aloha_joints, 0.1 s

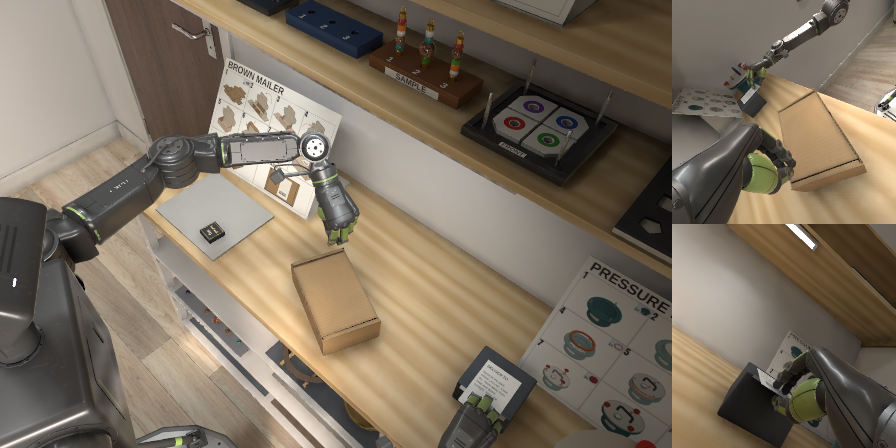R joints 28 25 -6 70 101 -25 -74, 686 -280 880, 75 30 -59, 55 21 81, 6, tips 16 35 124, 24 55 126, 6 56 125, -10 41 66, -21 39 60. L joints 90 31 -91 51 125 -75 -70, 600 179 936, -1 0 -100, -8 100 0, 0, tips 15 -43 123, 24 -51 125, 6 -50 125, -10 -41 60, -22 -40 55. Torso joints 377. Base. Camera 261 -517 1876, 29 59 -75, 89 -45 0
[1.578, 0.537, -1.593, 0.883, 2.188, -1.317, -1.230, 0.00, 0.015, -0.043, 0.123, 0.024, -0.051, 0.125, 0.006, -0.050, 0.125, -0.010, -0.041, 0.060, -0.022, -0.040, 0.055, 0.491, 0.436, -0.107, 1.228, 1.768, -0.444, -1.292, 0.06, 0.016, 0.035, 0.124, 0.024, 0.055, 0.126, 0.006, 0.056, 0.125, -0.010, 0.041, 0.066, -0.021, 0.039, 0.060, 0.377, 0.000, 0.000, 0.000]

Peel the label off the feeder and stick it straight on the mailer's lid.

[1.578, 0.535, -1.593, 0.881, 2.188, -1.318, -1.231, 0.00, 0.015, -0.044, 0.122, 0.024, -0.050, 0.125, 0.006, -0.050, 0.125, -0.010, -0.042, 0.059, -0.021, -0.040, 0.055, 0.492, 0.436, -0.107, 1.227, 1.769, -0.444, -1.294, 0.00, 0.015, 0.038, 0.124, 0.024, 0.051, 0.126, 0.006, 0.052, 0.125, -0.010, 0.041, 0.066, -0.021, 0.038, 0.059, 0.377, 0.000, 0.000, 0.000]
